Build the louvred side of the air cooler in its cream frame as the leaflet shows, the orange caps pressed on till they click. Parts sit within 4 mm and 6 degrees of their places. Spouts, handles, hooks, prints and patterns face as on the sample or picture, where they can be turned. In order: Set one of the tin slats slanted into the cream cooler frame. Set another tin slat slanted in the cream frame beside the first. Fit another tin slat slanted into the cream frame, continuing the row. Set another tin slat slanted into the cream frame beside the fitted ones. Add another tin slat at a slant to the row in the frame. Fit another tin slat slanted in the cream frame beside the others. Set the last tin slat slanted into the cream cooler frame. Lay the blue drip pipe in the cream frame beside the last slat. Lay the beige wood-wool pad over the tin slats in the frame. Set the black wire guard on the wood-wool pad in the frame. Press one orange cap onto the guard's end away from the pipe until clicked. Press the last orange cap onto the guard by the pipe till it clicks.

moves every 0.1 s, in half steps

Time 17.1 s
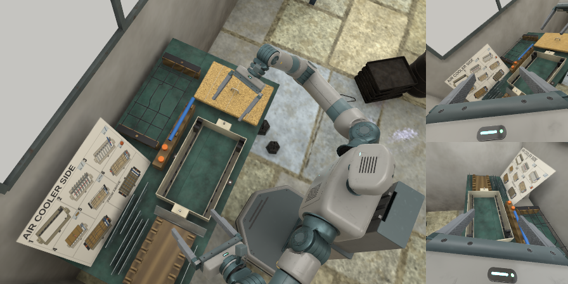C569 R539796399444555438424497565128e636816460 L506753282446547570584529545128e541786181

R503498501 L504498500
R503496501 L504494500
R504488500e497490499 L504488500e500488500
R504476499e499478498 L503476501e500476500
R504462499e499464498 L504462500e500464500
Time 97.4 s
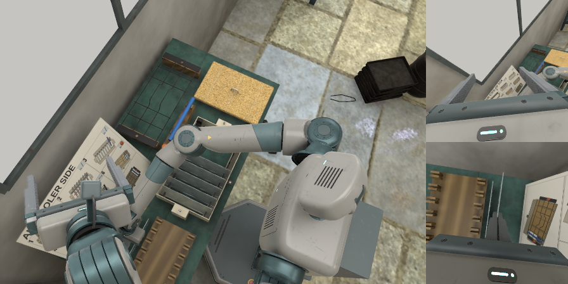C569 R440850269484594468410500544002e504759351 L446655293457561566590524536128e516646180

R539420566489522496500
R553434590486528495500
R562448609482534493500e531464652
R567456615482538493500
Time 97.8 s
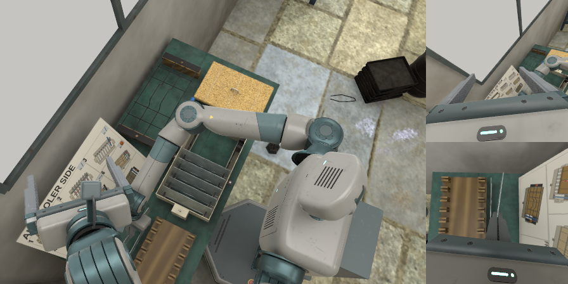C569 R446838281481592465417505556002e506751372 L446655293457561566590524536128e516645180

R569458618481540492500
R571460617481540492500
R568460617481538492500
R568460617481538492500
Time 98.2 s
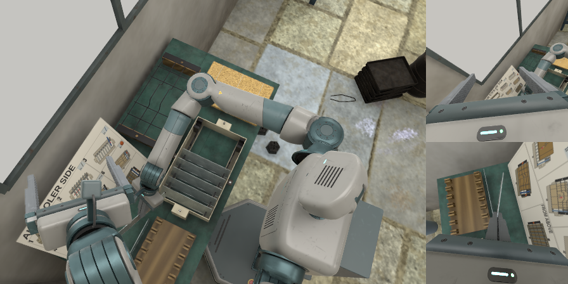C569 R457832300476589460432514572002e516747396 L446655293457561566590524536128e516646180

R569462618481538492500e594494632
R572464619481538492500e602494626
R575470616480540493500e613500620 L504498502
R578476614481540494500e623508613
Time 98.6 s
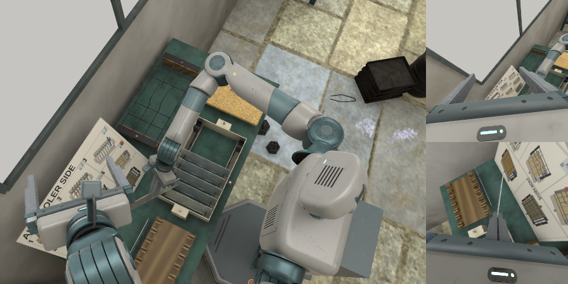C569 R467826319471585457449525583002e532747417 L446655293457561566590524536128e516646180

R585488609481540494500e631516604
R591496607482540493500e639522595
R595506603481540492500e644522585
R599512598481540492500e649522575
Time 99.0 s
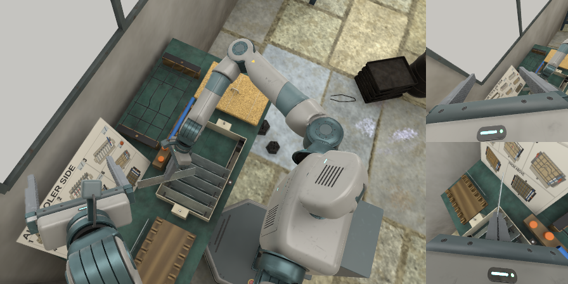C569 R481825336463582455470535589002e554750433 L446655293457561566590524536128e516646180

R599520595481538492500
R601524591482538493500
R601526591482538493500
R601526591482540493500e663506537
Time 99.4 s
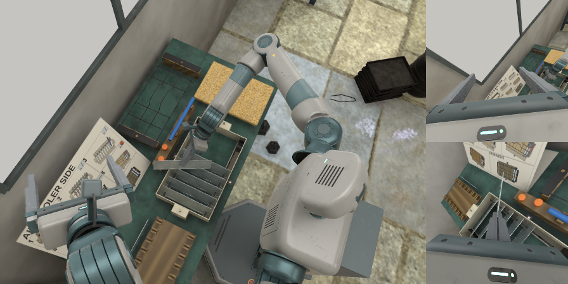C569 R497829352457579456491545589002e580753443 L446655293457561566590524536128e516646180

R603526593481540494500e664492529
R603526593481540494500
R604526592482538493500
R601526591482538493500
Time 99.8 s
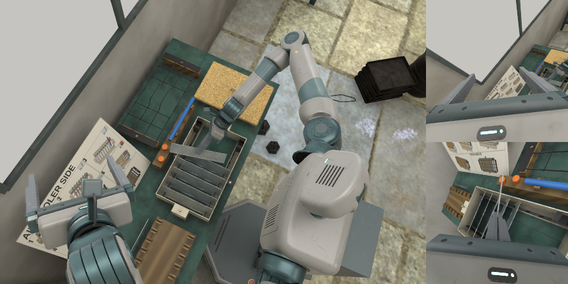C569 R513833367450576458512554583002e606752447 L447655293457561566590525536128e516646180

R594528585482536493500
R582530576485534494500
R558532554488528494500
R534532529492520496500
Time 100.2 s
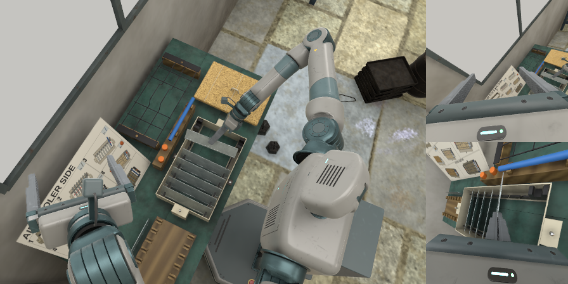C569 R526838380445574461529560574002e625747447 L447655293457561566590525536128e515646180

R516524511
hold
hold
hold
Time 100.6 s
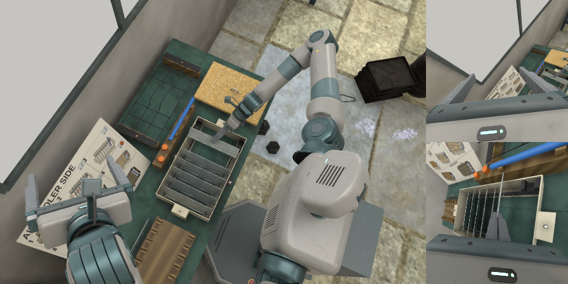C569 R528841381444574462533562571002e627748446 L446655293457561566590525536128e515646180

hold
hold
hold
R500498497
R499498496
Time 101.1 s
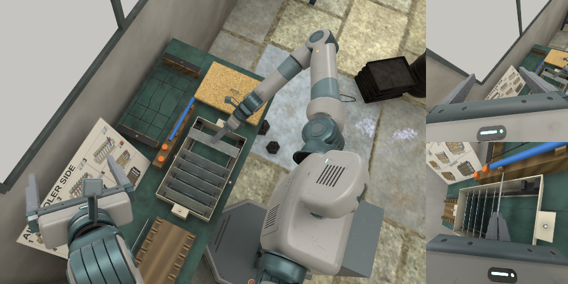C569 R528841381444574462533562571002e627748446 L447655293457561566590525536128e515646180

hold
hold
hold
R504504495498502501500
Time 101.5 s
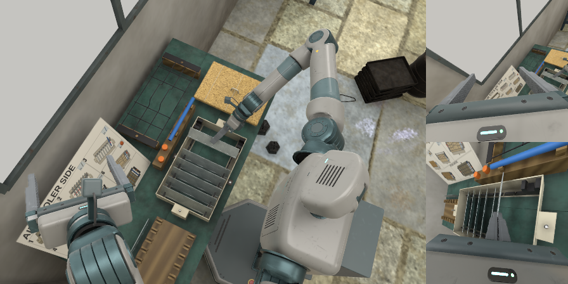C569 R528841381444574463533562571002e627748446 L447655293457561566590525536128e515646180

R505510494
R504526492
R501540492e483526498
R497550490e478534497
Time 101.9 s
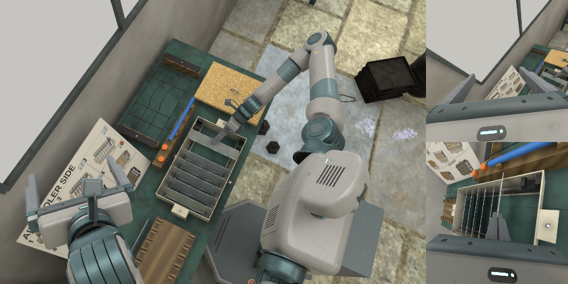C569 R528846380443573462534562571002e626750446 L447655293457561566590525536128e515646180

R496554485e478542494
R494550482e484550489
R493546478e489556486
R491540474e492558483
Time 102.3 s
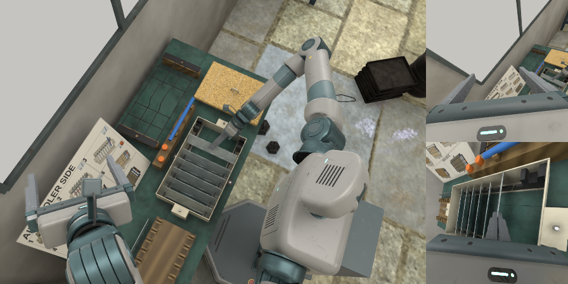C569 R527854378443573462534562571002e624758444 L446655293457561566590525536128e515646180

R490536473e494558482
R491532474
R493526478
R494516485
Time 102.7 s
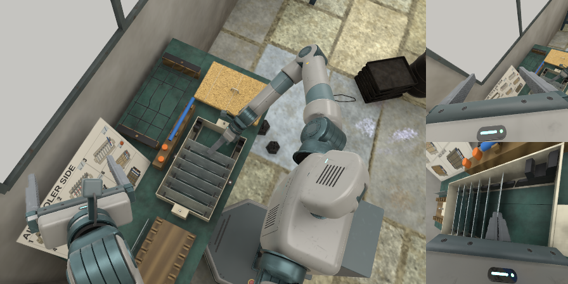C569 R525860374443573462534562571002e623766442 L447655293457561566590525536128e515646180

hold
hold
R502498496
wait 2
R502498496500500500512
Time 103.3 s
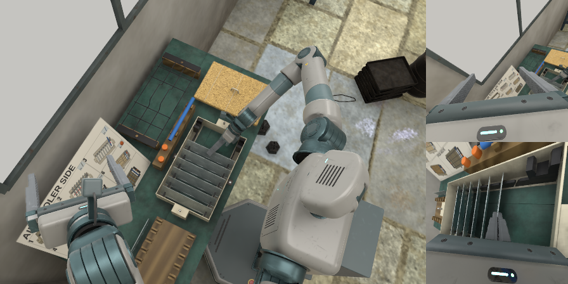C569 R525860374443573463534562571002e622767441 L447655293457561566590525536128e515646180

hold
hold
hold
R502494503
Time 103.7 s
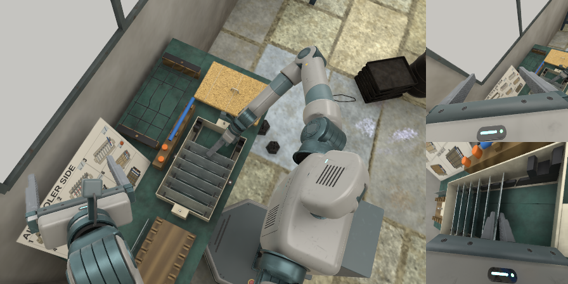C569 R525860373443573463534562571014e622767441 L447655293457561566590525536128e515646180

R506484511e516492501
R512464523
R520444537
R512430526504494502500
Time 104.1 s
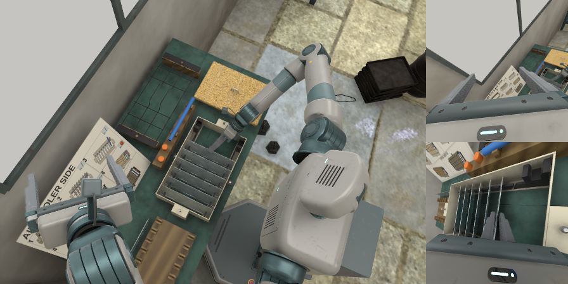C569 R527855377443574463534562571014e626764442 L447655293457561566590525536128e515646180

R490430493508484504500
R460438447514470505505
R437448412518462507500e410530503
R422456393520458507500
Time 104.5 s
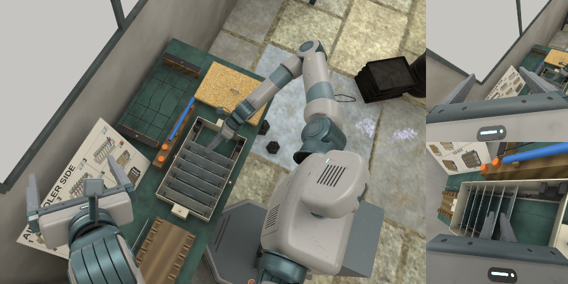C569 R521845370447575460521557579019e621761444 L447655293457561566590525536128e515646180

R419460386520456507500
R419460383520454507500
R421460382520454507500e341540475
R421460382522454509500e332530466
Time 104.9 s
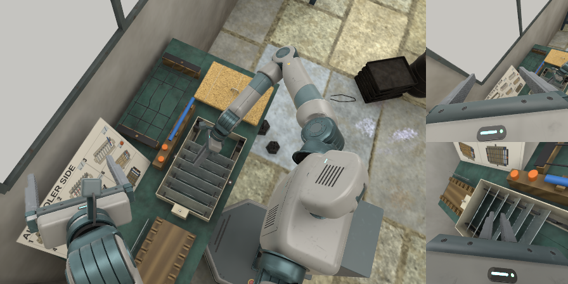C569 R507839352455578456497548588019e599769442 L446655293457561566590525536128e515646180

R419462383522456509500e325518457
R418466384520456507500
R418472384522454506500
R418482384522454506500
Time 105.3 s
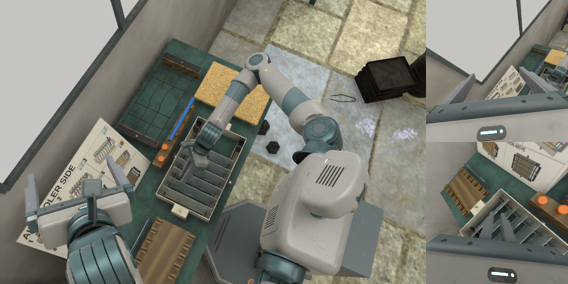C569 R494834333463581455473537589019e571772434 L446655293457561566590525536128e516645180

R418490384522454509500e331488415
R418502384522454509500
R419512386522456509500
R419522386522456509500
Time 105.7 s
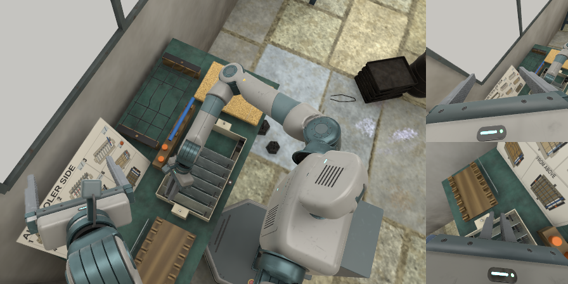C569 R480835315471585457450525583019e545770420 L446655293457561566590525536128e516646180

R417528387520456507500
R420532387520456507500e380482370
R419532388520456507500
R420532390522456509500
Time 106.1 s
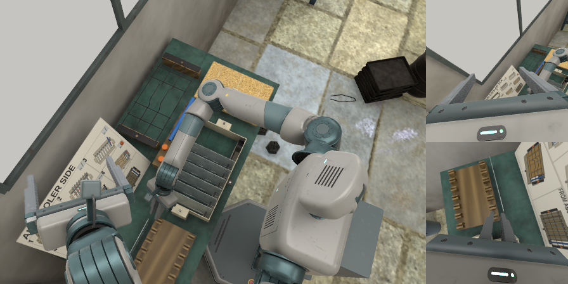C569 R467841296478589460430514570019e525768399 L446655293457561566590525536128e516645180

R417532390522456509500
R422532393520456510500
R424530399519458508500
R436526415516464508500
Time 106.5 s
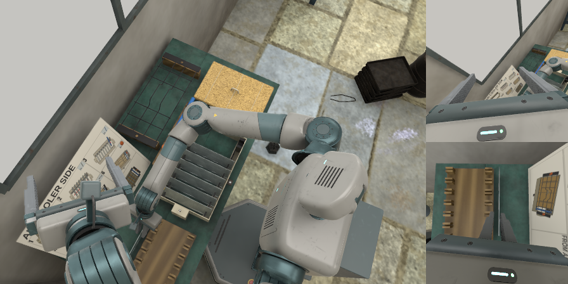C569 R453846279484593466415504552019e512766375 L446655293457561566590524536128e516645180

R452518436512474506500
R470510460508484504500
hold
hold
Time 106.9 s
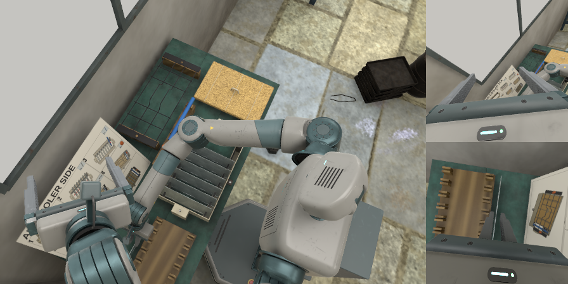C569 R448848272485594469410500543019e508765361 L446655293457561566590524536128e516645180

R502498499
hold
hold
hold
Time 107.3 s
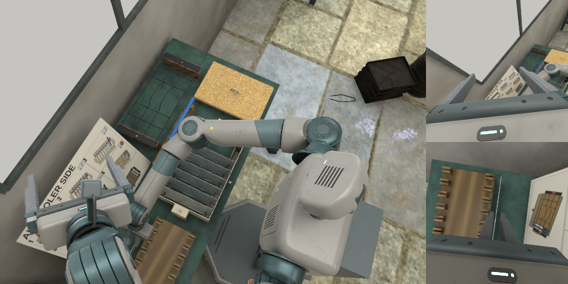C569 R448849272485594469410500543019e508765360 L446655293457561566590524536128e516645180

hold
R505498504
hold
R504498505
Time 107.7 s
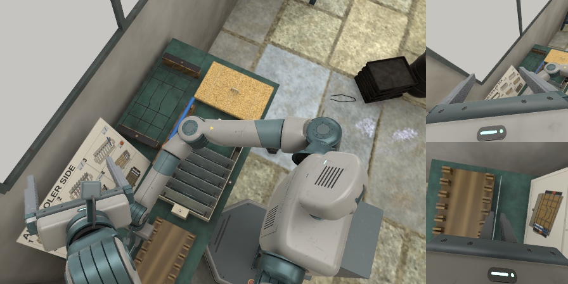C569 R448849273485594469410500544019e508765361 L446655293457561566590524536128e516645180

hold
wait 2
R502504499
R500512497
R500526493498498501500
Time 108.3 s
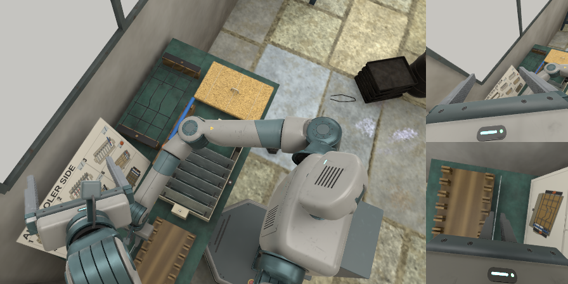C569 R448849272485594469410500543019e508766360 L446655293457561566590524536128e516645180

R497536490
R498542487
R495542486
R496536488
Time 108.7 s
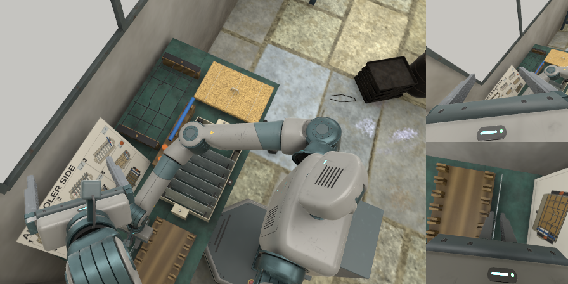C569 R447856270485593468410500543019e509770356 L446655293457561566590524536128e516645180

R497528490
R501518494
hold
hold
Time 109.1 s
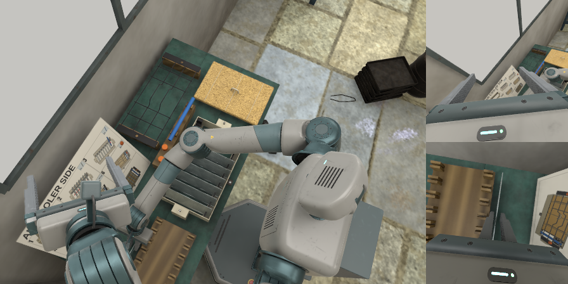C569 R446860269485594468410500543019e509772353 L446655293457561566590524536128e516645180

R503498500501500502482
hold
hold
hold
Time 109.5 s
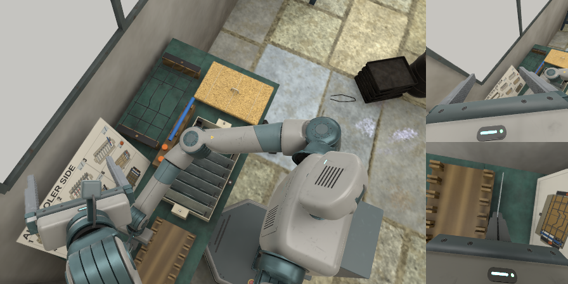C569 R446860269484594468410499543002e509772353 L446655293457561566590524536128e516645180

hold
hold
R504484502
R504466502
R503438500
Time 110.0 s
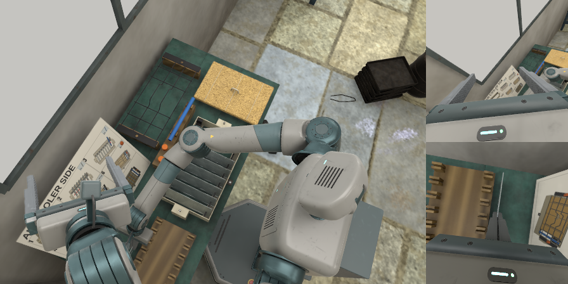C569 R446857269484594468410499543002e509771354 L446655293457561566590524536128e516645180

R502414503
R506398508499502498500
R513396520496506498500
R527412550492516496500
